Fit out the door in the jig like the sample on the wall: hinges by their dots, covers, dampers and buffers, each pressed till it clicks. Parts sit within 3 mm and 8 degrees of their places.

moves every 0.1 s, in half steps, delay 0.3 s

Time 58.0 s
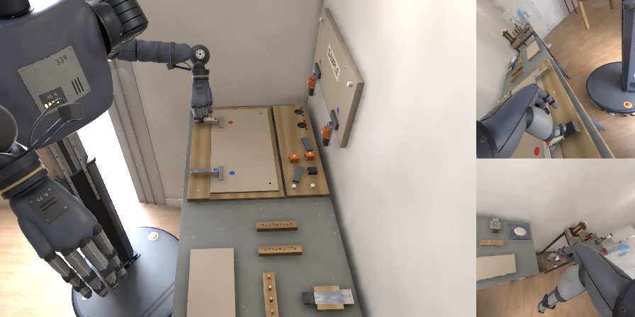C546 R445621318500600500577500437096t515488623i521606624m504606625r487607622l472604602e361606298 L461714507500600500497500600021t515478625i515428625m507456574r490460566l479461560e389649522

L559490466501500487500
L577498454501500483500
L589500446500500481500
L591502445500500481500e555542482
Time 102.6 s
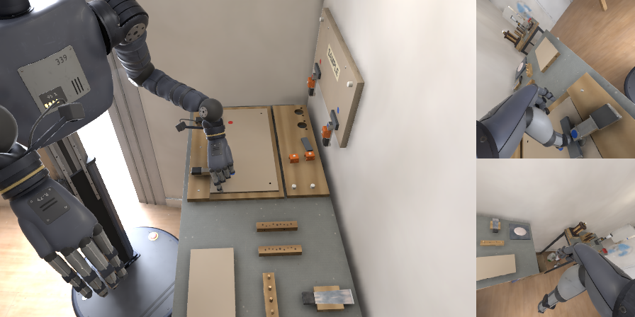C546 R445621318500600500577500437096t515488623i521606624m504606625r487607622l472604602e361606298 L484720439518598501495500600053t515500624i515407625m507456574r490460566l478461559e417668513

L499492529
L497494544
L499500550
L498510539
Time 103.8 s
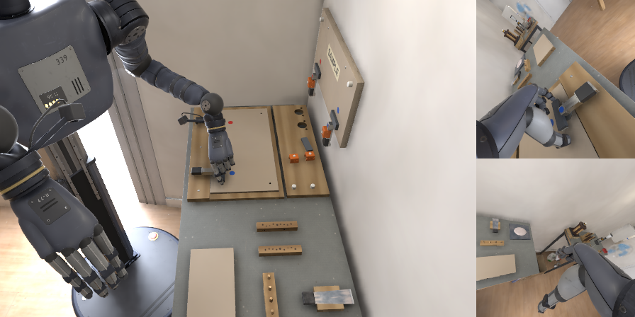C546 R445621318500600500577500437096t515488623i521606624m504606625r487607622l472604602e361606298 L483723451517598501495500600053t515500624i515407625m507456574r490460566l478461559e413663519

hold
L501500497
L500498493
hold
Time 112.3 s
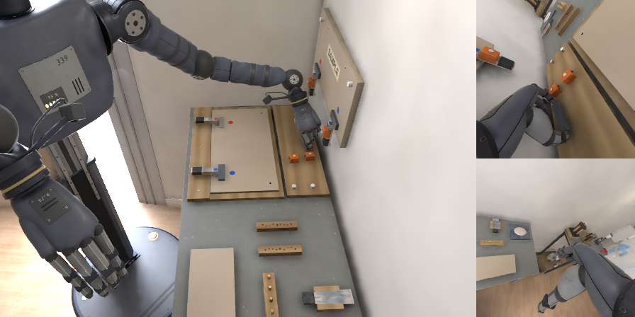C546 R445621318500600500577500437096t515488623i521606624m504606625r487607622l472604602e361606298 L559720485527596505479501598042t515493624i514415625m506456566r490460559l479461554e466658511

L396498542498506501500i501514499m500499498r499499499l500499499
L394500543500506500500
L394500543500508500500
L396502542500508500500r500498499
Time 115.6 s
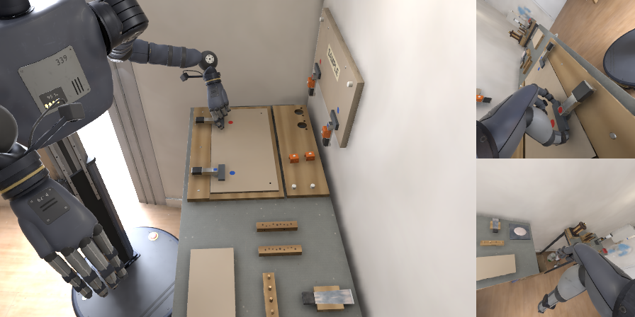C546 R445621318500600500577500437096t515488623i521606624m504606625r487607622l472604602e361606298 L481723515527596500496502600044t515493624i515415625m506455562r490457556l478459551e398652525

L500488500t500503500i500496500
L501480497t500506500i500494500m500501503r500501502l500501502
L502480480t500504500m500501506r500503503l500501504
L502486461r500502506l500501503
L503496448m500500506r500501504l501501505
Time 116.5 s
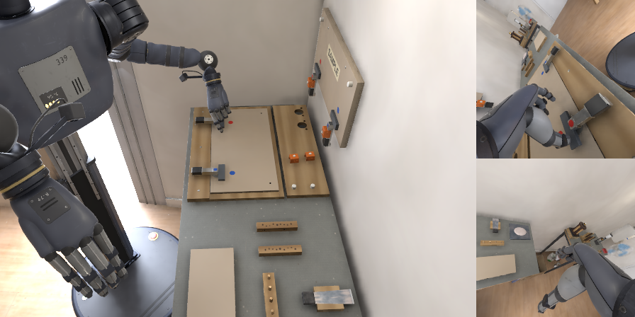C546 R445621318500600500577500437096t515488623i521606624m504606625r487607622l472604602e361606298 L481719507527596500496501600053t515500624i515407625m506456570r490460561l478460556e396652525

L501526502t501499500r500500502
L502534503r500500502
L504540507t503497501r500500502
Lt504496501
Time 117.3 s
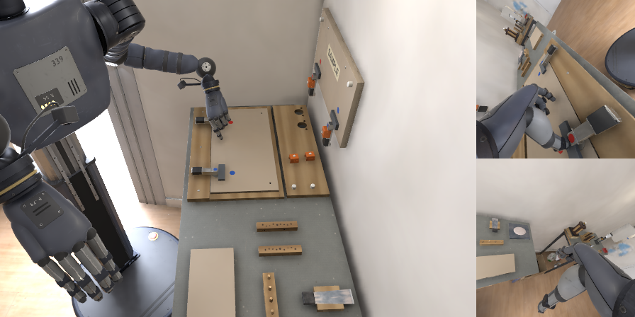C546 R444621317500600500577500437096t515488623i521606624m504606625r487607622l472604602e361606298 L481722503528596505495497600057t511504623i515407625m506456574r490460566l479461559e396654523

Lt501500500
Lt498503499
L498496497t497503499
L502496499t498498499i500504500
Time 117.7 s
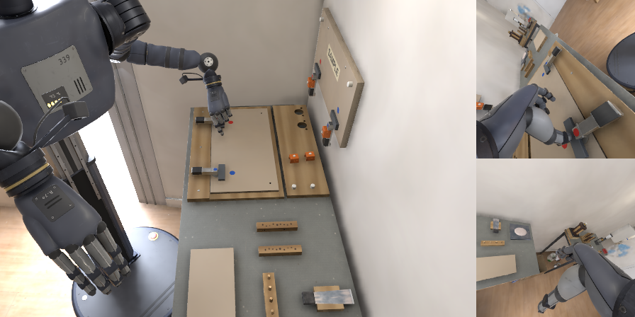C546 R446621319500600500578500437096t515488623i521606624m504606625r487607622l472604602e361606298 L482718504527596500496501600050t519496625i515407625m506456574r490460566l479461559e395652524

L509482499t499489500i500512500
L519466493499500503500t499488500
L547470473499500506500t499488500i500511500
L575484453501498509500t500490500i500512500e580524511
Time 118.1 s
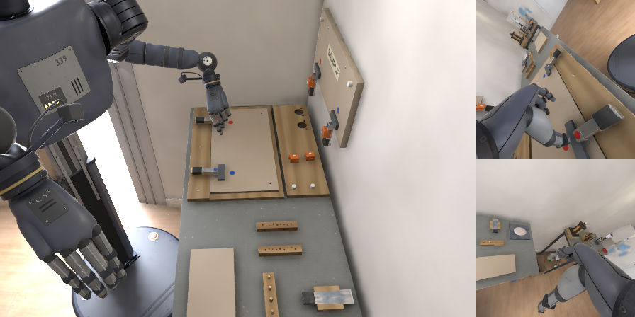C546 R445621318500600500577500437096t515488623i521606624m504606625r487607622l472604602e361606298 L482716504527596499496502600046t516495624i515412626m506456574r490460566l479461559e396651524

L593496444500498512500t500491500i500505500
L599500443500498512500t500498500i500505500
L597500444500496512500t500498500i500503500
L595498445500496512500t500501500i500503500
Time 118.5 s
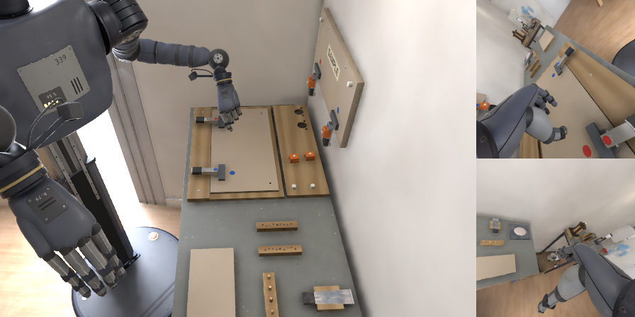C546 R444620318500600500577500437096t515488623i521606624m504606625r487607622l472604602e361606298 L493712497522597500495501600027t515483624i515425626m506456574r490460566l479461559e405653527

L594498443499498510500t500494499i500507499m500500499r500500499l500500499
L594498443499498510500t500498500i500503500m500500501r500500501l500499500
L594500443499496510500t501493499i501507499m500500499r500500499l500500499
L596500442499496510500t500501500i500497500m500500501r500500501l500500501
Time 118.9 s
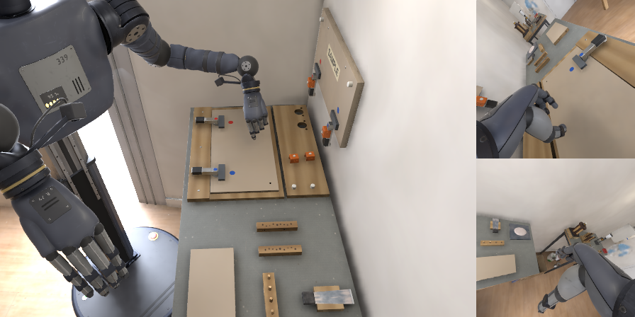C546 R445621319500600500577500437096t515488623i521606624m504606625r487607622l472604602e361606298 L516712483512599500493501600022t515479624i515430625m506456574r490460566l479461559e436658525

L594500443499498510500t500501500
L587500447499498510500
L564512462500498507500
L537524477
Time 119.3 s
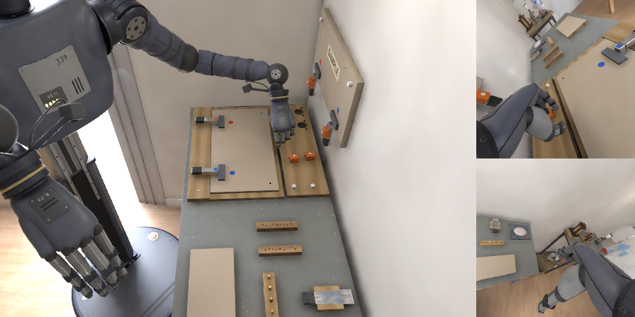C546 R445621318500600500577500437096t515488623i521606624m504606625r487607622l472604602e361606298 L533712473505600500491501600017t515476624i516432625m506456574r490460566l478461559e454659519

L514520489500498500500
hold
hold
hold
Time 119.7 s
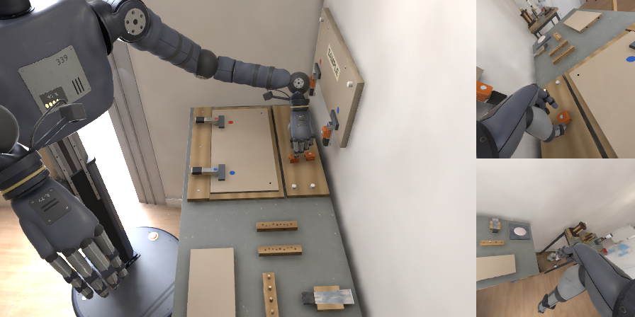C546 R445621318500600500577500437096t515488623i521606624m504606625r487607622l472604602e361606298 L545716465500600500490500599020t515477624i515429625m506456574r490460566l478461560e470658508

L500512500
L500524500
L500530500
L500524500
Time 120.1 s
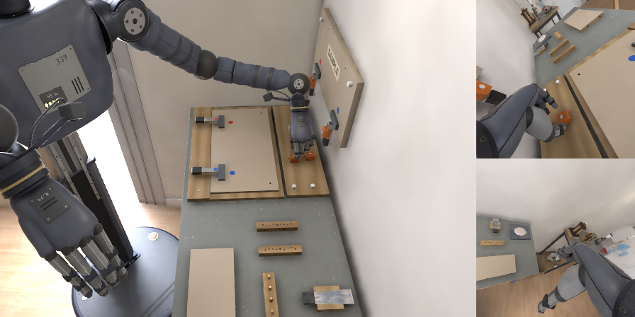C546 R445621318500600500577500437096t515488623i521606624m504606625r487607622l472604602e361606298 L545717466500600500489500599020t515477624i515429625m506456574r490460566l478461560e470658507

L500514500
hold
hold
hold
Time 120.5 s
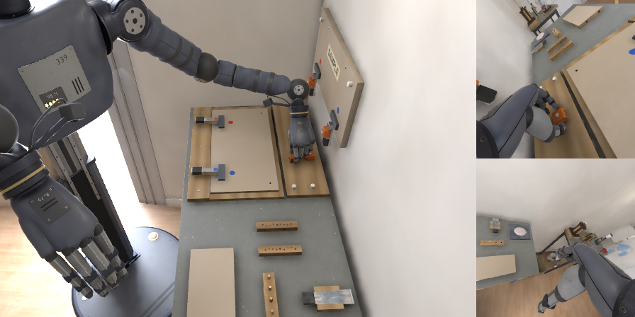C546 R445621318500600500577500437096t515488623i521606624m504606625r487607622l472604602e361606298 L545722465500600500489500599020t515477624i515429625m506456574r490460566l478461560e471659505

hold
Lt500496500i500503500
Li500504500
Lt500496500
Lt500497500i500504500
Lt500497500i500504500
Lt500497500i500504500
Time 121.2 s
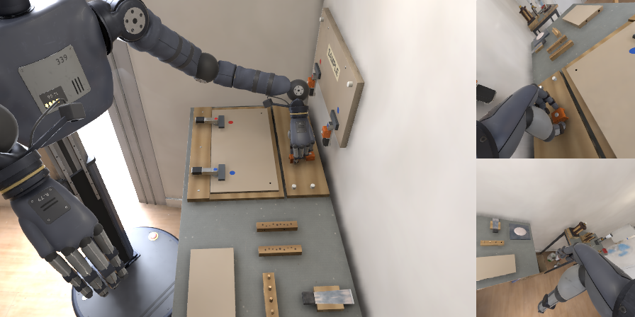C546 R445621318500600500577500437096t515488623i521606624m504606625r487607622l472604602e361606298 L545722465500600500489500599016t515475624i516431625m506456574r490460566l478461560e471659505

Lt500497500i500504500
Lt500498499i500503499r500500499
Lt500493498i501508497m500500498r500500498l501500498
Lt501487497i502513496m500500497r500500497
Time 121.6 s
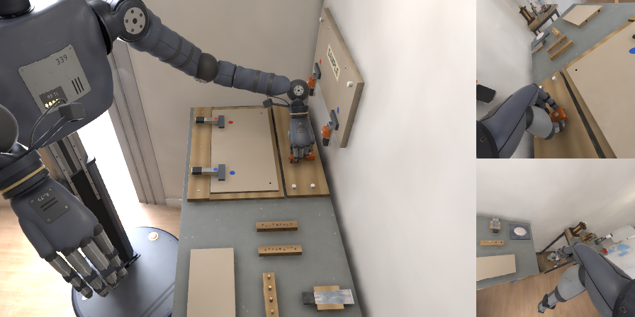C546 R445621318500600500577500437096t515488623i521606624m504606625r487607622l472604602e361606298 L545722465500600500489500599011t515472624i515435626m506456574r490460566l478461560e471659505

L500498500t501487496m500500497r500500497l501500497
L500484500t501486497m500500497r500500497
L500466500t501487496i501512496m500500497r500500497l501500497
L494454499i501513496m500500497r500500497
L483454496m500500497r500500497l500500498
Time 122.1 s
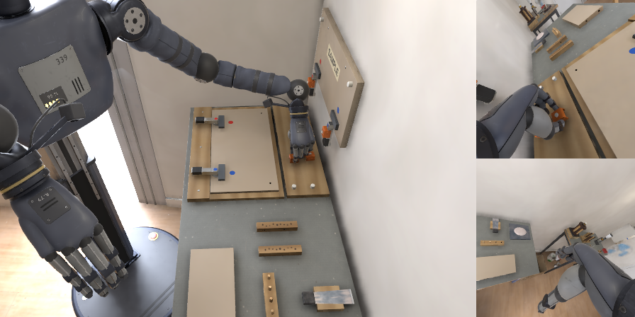C546 R445621318500600500577500437096t515488623i521606624m504606625r487607622l472604602e361606298 L545721465500600500489500599009t515470624i516436625m507456571r490460563l479461557e471659505

L449470490500502500500i502513496m500500497r500500497l500500498
L414488483500504500500
L395498479m500500497r500499498l500499498e416522536
L391498476498502501500
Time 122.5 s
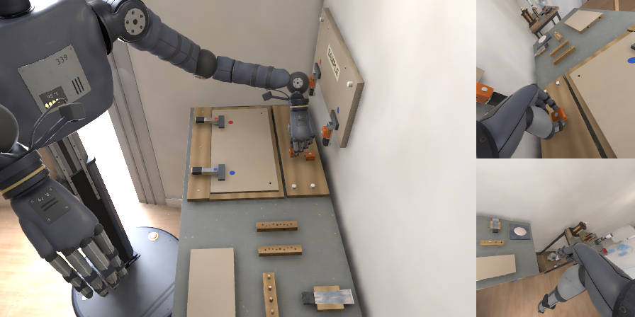C546 R445621318500600500577500437096t515488623i521606624m504606625r487607622l472604602e361606298 L544713465500600500489500599009t515470624i515437625m507456568r490460560l479461555e469658509

L391500476498502501500
L394500477500504500500m500499498r499499499l500499499
L394500477
L394500477499504503500
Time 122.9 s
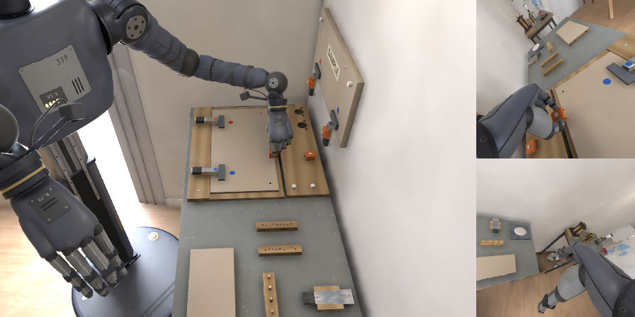C546 R445621318500600500577500437096t515488623i521606624m504606625r487607622l472604602e361606298 L523712461500600500491500600009t515470624i515437625m507456565r491460558l479460552e453661516

L394502477r500499499l500499499
L394500477e417498507
L396500478500502500500e415496504
L402502479500504500500e424490503
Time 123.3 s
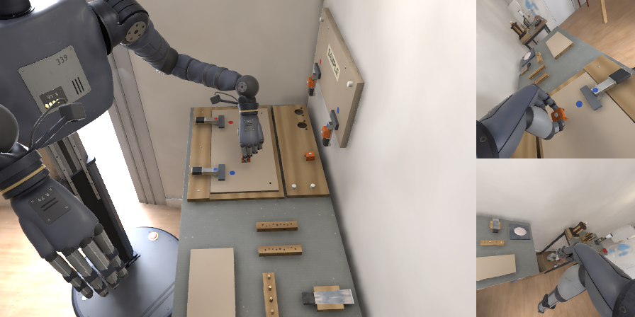C546 R445621318500600500577500437096t515488623i521606624m504606625r487607622l472604602e361606298 L501712456500600500493500600010t515470624i515437625m507455563r490459557l478459552e435662522

L427512485e442492501
L453520489e462496496
L478516495
hold
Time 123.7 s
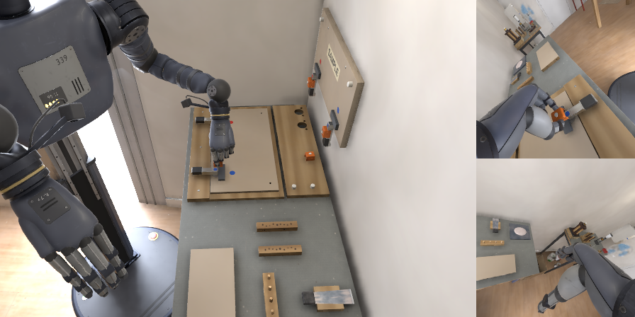C546 R445621318500600500577500437096t515488623i521606624m504606625r487607622l472604602e361606298 L478712451500600500495500600010t515470624i515437625m507455563r490458556l478458551e418661523

L501502502
hold
hold
L500502500500502500500
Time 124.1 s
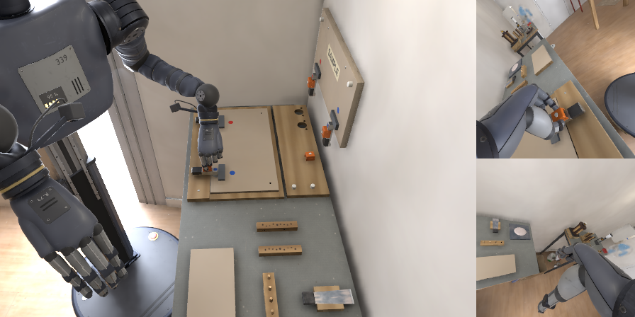C546 R445621318500600500577500437096t515488623i521606624m504606625r487607622l472604602e361606298 L472715450500600500496500600010t515470624i515437625m507455563r490458556l478458551e412660522

L500504500
L501510502500502500500
L498514501
L498514501
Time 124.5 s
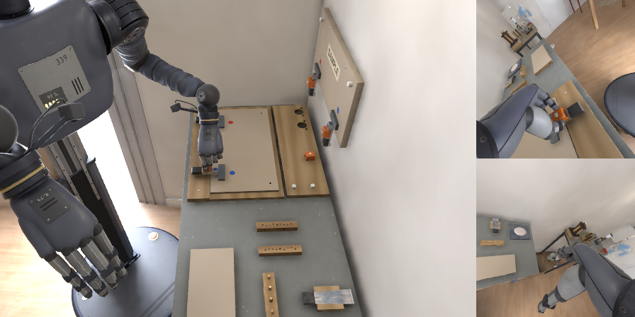C546 R445621318500600500577500437096t515488623i521606624m504606625r487607622l472604602e361606298 L472715450500600500497500600010t515470624i515437625m507455563r490458556l478458551e413660522

L500514500
hold
L500504500
L500502500
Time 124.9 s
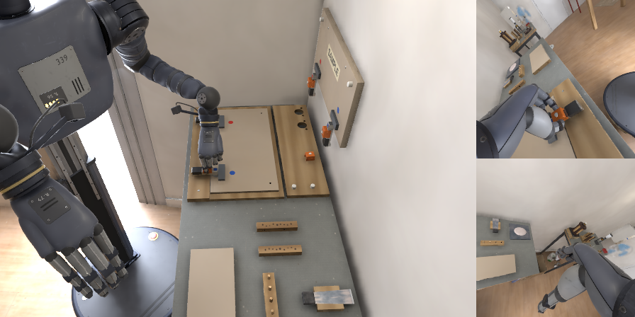C546 R445621318500600500577500437096t515488623i521606624m504606625r487607622l472604602e361606298 L472718450500600500497500600010t515470624i515436625m507455563r490458556l478458551e413660522

hold
Lt500490498i501510498r500499500
L500500500t500497499i500503499
Lt500501500i500499500r500501500
L500500500t500502500i500498500r500501500
L500494500t500503500i500497500
L500478500t500504500i500496500
L501464497i500496500m500500501r500500501l500500501
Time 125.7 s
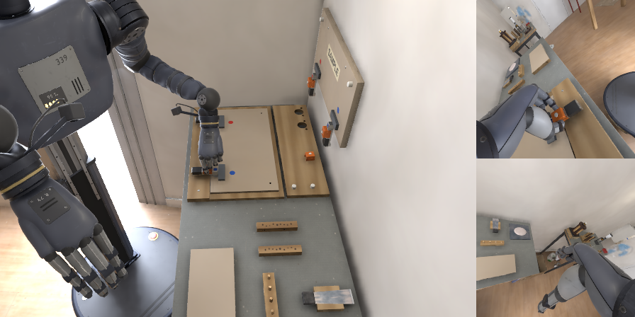C546 R445621318500600500577500437096t515488623i521606624m504606625r487607622l472604602e361606298 L472718450500600500497500600012t515472624i515435625m507455563r490458556l478458551e413661522

L500470488t500503500i500497500m500501505r500501502l500502504
L501482478i500498500m500501506r500501506l500501503
L502494470m500500506r500501505l501502505
L502504470i500499500m499500506l501500503
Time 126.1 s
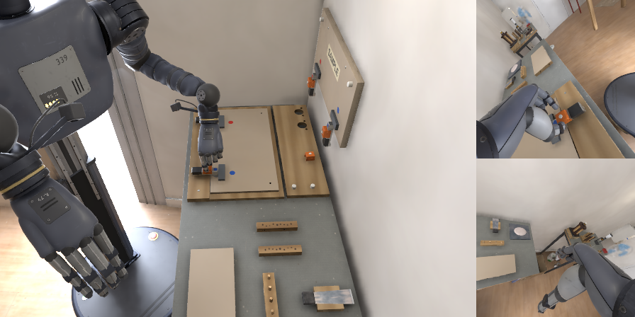C546 R445621318500600500577500437096t515488623i521606624m504606625r487607622l472604602e361606298 L472713450500600500497500600018t515476624i515431625m507455563r490458557l478458551e413660523

L500512481m499500505r500500502l500500503
L499516494m500501503r500500502l500500502e495508489
L499520503m500500502r500500502e493506493
L501522506r500500502l500500501e495502496
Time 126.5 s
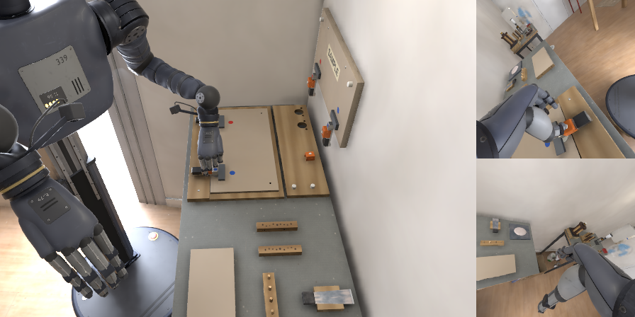C546 R445621318500600500577500437096t515488623i521606624m504606625r487607622l472604602e361606298 L472713444500600500497500600020t515477624i515429625m506456571r490460562l479460556e416662521

L503532508t500501501r500500502l500500501
L503540508
L501540506t500503502l501501501
L500534504
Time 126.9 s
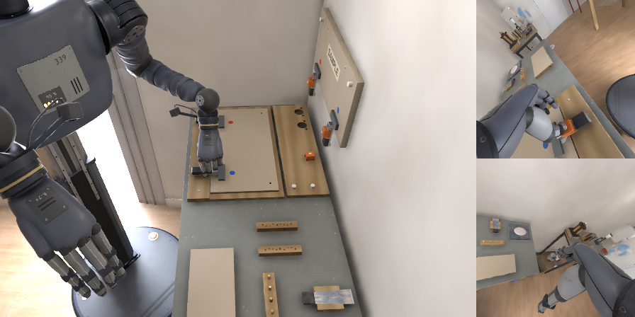C546 R444620318500600500577500437096t515488623i521606624m504606625r487607622l472604602e361606298 L472715444501600500497500600018t515475623i515429625m506456574r490460565l478460558e415663519

L499504498t500505503
L499476494
L500472493t500506502
L498482497t500500499
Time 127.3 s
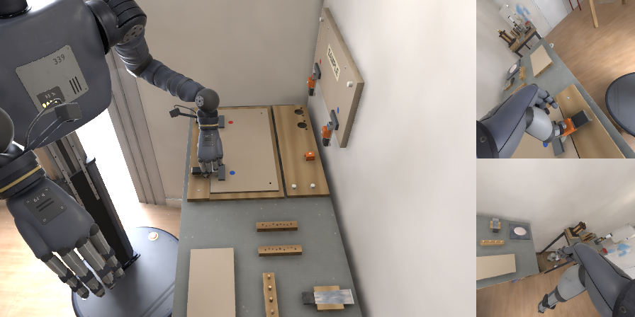C546 R444621318500600500577500437096t515488623i521606624m504606625r487607622l472604602e361606298 L472714444500600502497498600018t514475624i515429625m506456574r490460566l479461559e416663519

Lt500498499
hold
hold
hold
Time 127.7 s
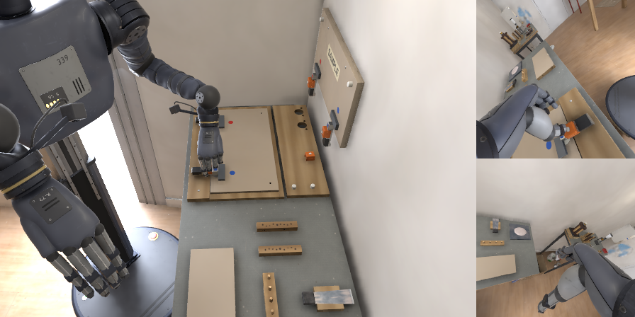C546 R445621318500600500577500437096t515488623i521606624m504606625r487607622l472604602e361606298 L472711443500600500497500600021t515479625i515429625m506456574r490460566l479461559e416663520

L503500501
L503500501
hold
hold
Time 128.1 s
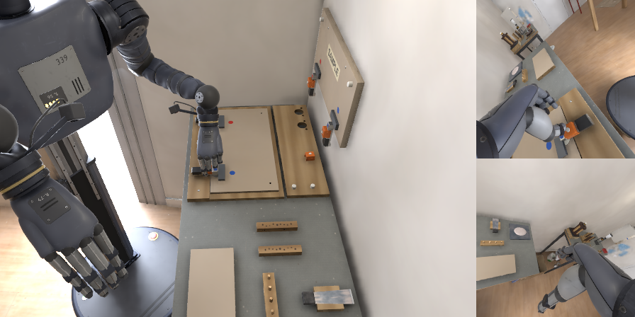C546 R445621318500600500577500437096t515488623i521606624m504606625r487607622l472604602e361606298 L472711443500600500497500600021t515478624i515429625m506456574r490460566l479461559e416663520

hold
hold
L517494504501500497500
L537488510e521506499
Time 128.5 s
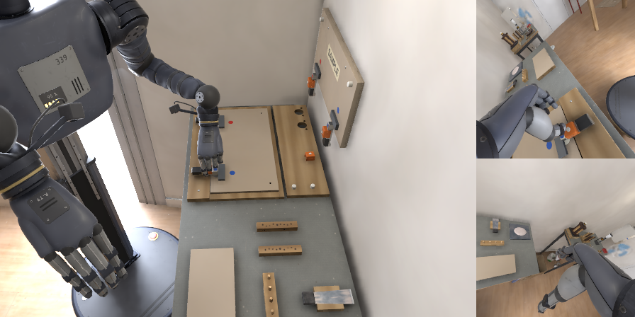C546 R445621318500600500577500437096t515488623i521606624m504606625r487607622l472604602e361606298 L473711443500600500497500600021t515478624i515429625m506456574r490460566l479461559e416663520

L561492518501498494500
L583498526500496493500
L595500528501496490500
L598500528501496490500
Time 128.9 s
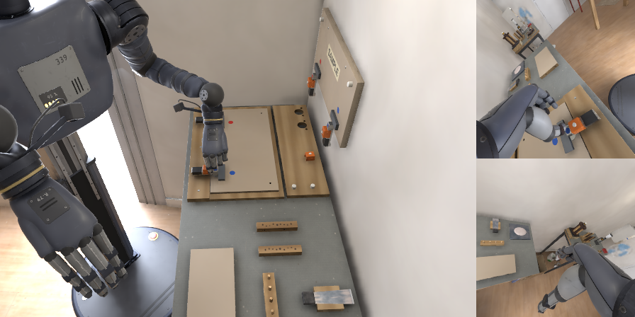C546 R445621318500600500577500437096t515488623i521606624m504606625r487607622l472604602e361606298 L480709445503600501496500600021t515478624i515429625m506456574r490460566l479461559e421664520

L596500529501496490500
L596500529501496490500e553502490
L596500529501496490500
L598500528501496490500
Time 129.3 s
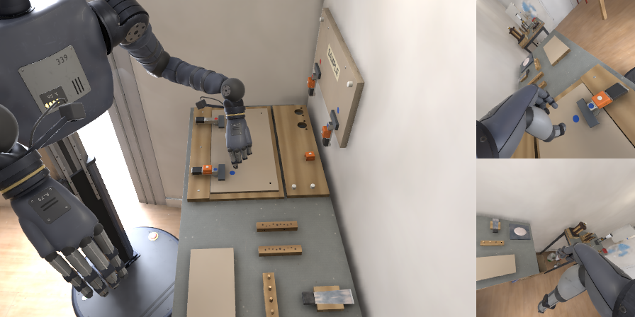C546 R445621318500600500577500437096t515488623i521606624m504606625r487607622l472604602e361606298 L498709451508600501494500600021t515478624i515429625m506456574r490460566l479461559e430664520

L598500528503496489500
L598500528501496487500
L596500529500496488500
L596500529501496490500
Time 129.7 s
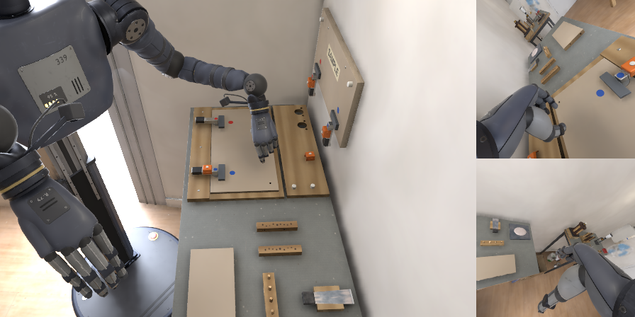C546 R445621318500600500577500437096t515488623i521606624m504606625r487607622l472604602e361606298 L522709458516599502491499600021t515478624i515429625m506456574r490460566l479461559e446663517

L595500528501496490500
L595502528503496489500
L587508526501496490500
L575516521502498492500
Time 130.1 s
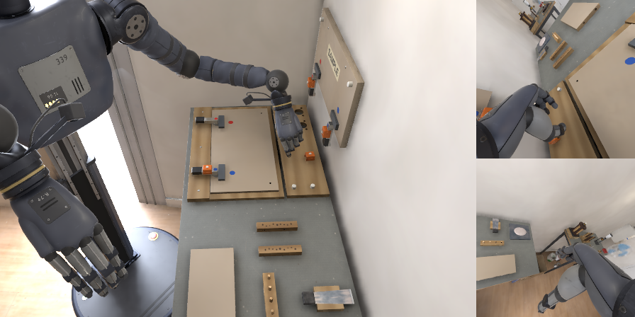C546 R445621318500600500577500437096t515488623i521606624m504606625r487607622l472604602e361606298 L541709463522597503488500599021t515478624i515429625m506456574r490460566l479461559e455662515

L543528513501498494500
L515532505
L500524500
hold
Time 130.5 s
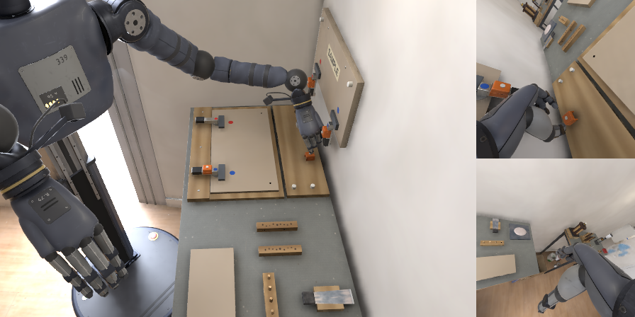C546 R445621318500600500577500437096t515488623i521606624m504606625r487607622l472604602e361606298 L559713468528596504486500599021t515478624i515429625m506456574r490460566l479461559e469659507

hold
hold
hold
hold
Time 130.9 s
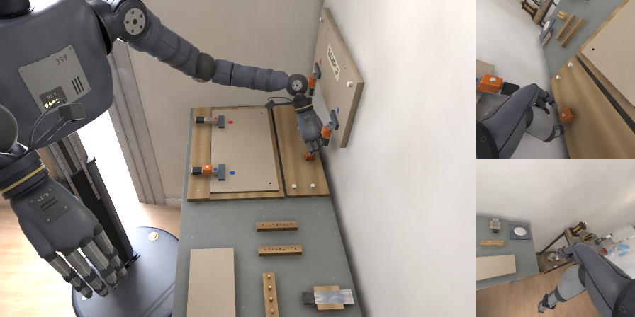C546 R445621318500600500577500437096t515488623i521606624m504606625r487607622l472604602e361606298 L559716468529596504486500599021t515478624i515429625m506456574r490460566l479461559e469660506

L498500501
L496498500
hold
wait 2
L502512499500502500500
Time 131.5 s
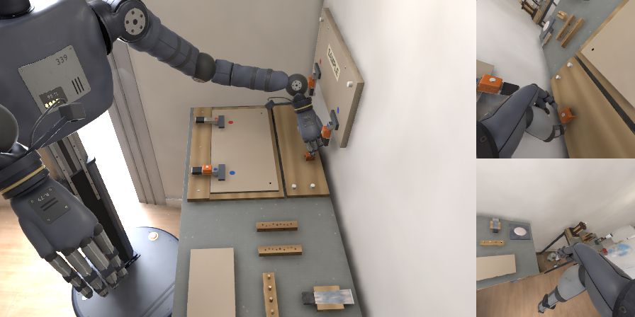C546 R445621318500600500577500437096t515488623i521606624m504606625r487607622l472604602e361606298 L559716468529596504486500599021t515478624i515429625m506456574r490460566l479461559e468660506

L502524499
L499530498500502500500
L499526498
L500514500
